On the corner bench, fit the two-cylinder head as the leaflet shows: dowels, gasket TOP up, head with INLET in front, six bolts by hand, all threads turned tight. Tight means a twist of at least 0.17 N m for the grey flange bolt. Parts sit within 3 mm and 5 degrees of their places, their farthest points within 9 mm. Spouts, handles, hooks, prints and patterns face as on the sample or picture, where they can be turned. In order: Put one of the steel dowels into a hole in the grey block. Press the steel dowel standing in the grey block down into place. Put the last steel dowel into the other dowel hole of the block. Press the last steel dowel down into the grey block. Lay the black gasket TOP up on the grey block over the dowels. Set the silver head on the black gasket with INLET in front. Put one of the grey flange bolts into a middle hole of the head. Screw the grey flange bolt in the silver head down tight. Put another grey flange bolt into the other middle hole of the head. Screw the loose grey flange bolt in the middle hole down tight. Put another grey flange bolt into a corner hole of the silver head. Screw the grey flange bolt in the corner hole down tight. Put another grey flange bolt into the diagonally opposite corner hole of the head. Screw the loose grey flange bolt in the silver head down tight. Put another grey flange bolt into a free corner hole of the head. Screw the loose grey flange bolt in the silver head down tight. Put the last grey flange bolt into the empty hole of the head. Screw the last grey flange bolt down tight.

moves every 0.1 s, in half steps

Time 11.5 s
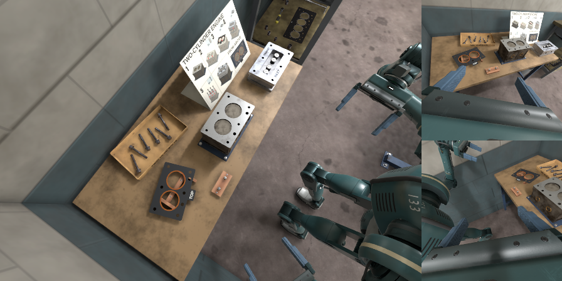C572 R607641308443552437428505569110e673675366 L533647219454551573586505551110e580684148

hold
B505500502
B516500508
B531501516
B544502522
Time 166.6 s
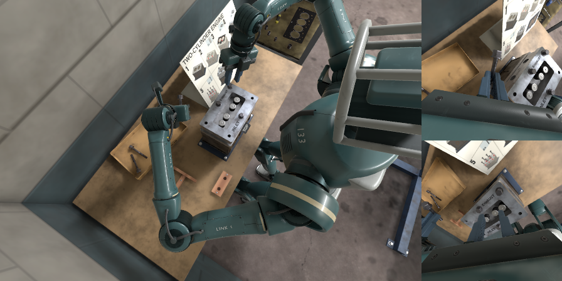C572 R517653352487597480583521551030e582608410 L472664329515581556599483498008e477648230

R498474474497416532500 L569466472533538498500
R499474476498418534500 L569468472533536498500
R498474477499420536500e504520509 L570470470533532501500
R497474475501420539500e503518508 L570474470531528502500
R497474472504422542500e502524509 L569476472530526500500
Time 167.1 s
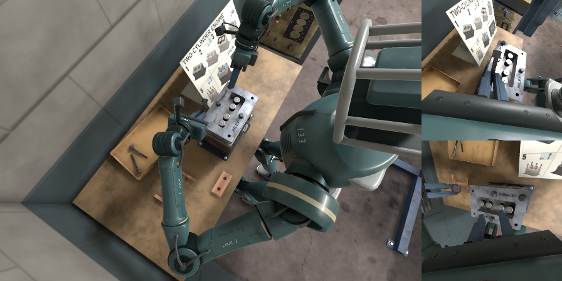C572 R516646345478591465513539591030e583614413 L491655321535562570592491462008e483653215

R497474472503424545500e500524507 L562480476526520501500
R497474472504424546500 L554486482518514501500
R497474470507426550500 L546494491513510500500
R498474467508430551500 L534500499510508500500
R495476464509434553500 L517502503
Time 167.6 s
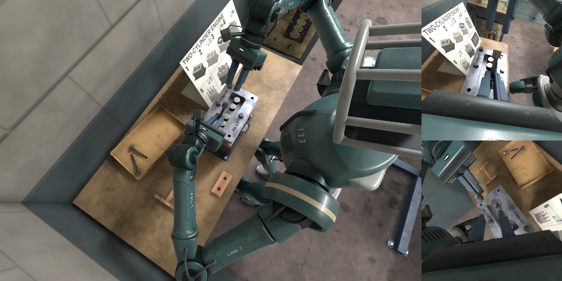C572 R515639337469581450436521574030e582621414 L506652317544550574586500449008e487656209

R494480458510440550500
R489500461508458534500 L500500500
R486518468504478519500
R490516480 L500500500
R498506494500498503500
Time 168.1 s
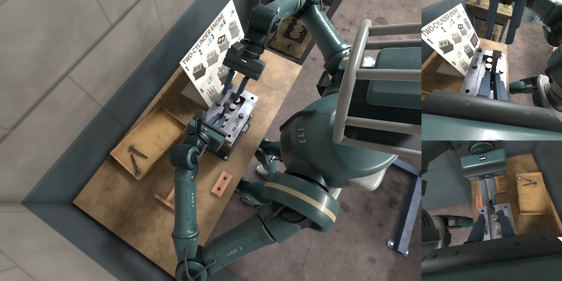C572 R512639328465574443413496548030e576626413 L506652318545550574586500448008e487656209

hold
hold
hold
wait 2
R497508490490526480500
R494518482481546464500
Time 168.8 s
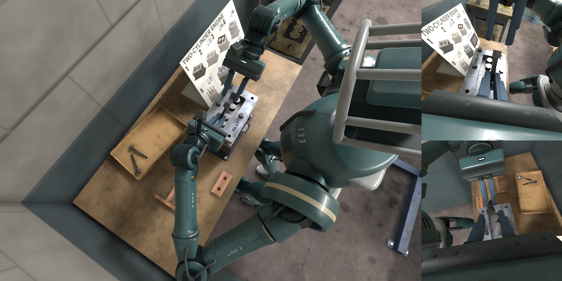C572 R512640327465575444417502555030e576625413 L506652318545550574586500449008e487656209

R493522480485534473500e492486493
R493520483493516488500e491494494
R494512489e492500496
hold
hold
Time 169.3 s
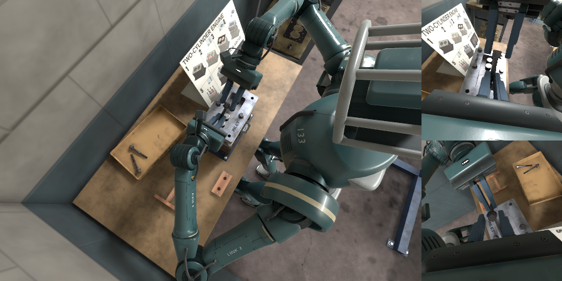C572 R511644323465575444428517568030e574624411 L506652318545550574586500449008e487656209

hold
R501500502500500500470
hold
R500500500
hold
hold
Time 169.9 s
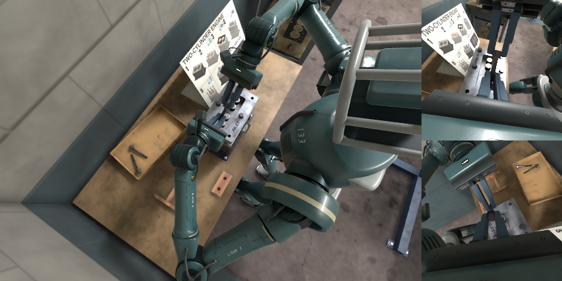C572 R511644324465575444428517568016e574624411 L506652318545550574586500448008e487656209

hold
hold
hold
L500500500500500500518
hold
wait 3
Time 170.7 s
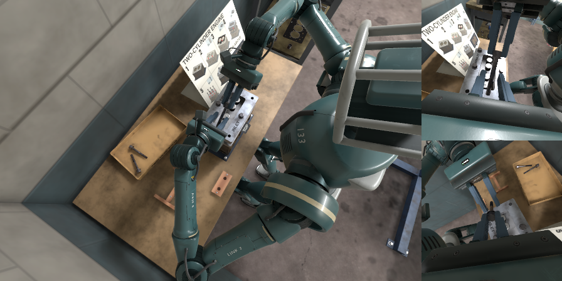C572 R511644324465575444428517568016e574624411 L506652318545550574586500448026e487656209

hold
L494494489
L483482473
L466478458497498500500
L449486451494496499500e518474464
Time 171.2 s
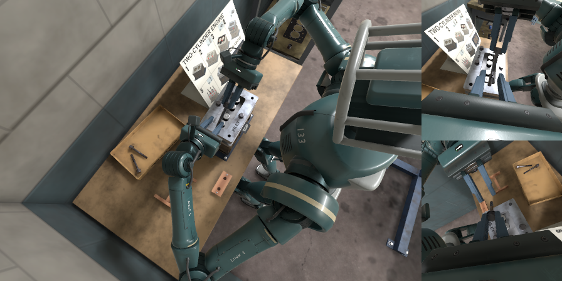C572 R511644324465575444428517568016e574624411 L501649311544551574586499449026e489654204

R502496499506490505500 L434504457489494498500
R506490498518474514500 L421528471483490500500
R508488494529456523500 L416546480477484499500
R505492486539440529500 L417552485474480499500
R504496482543432531500 L415556486474478499500
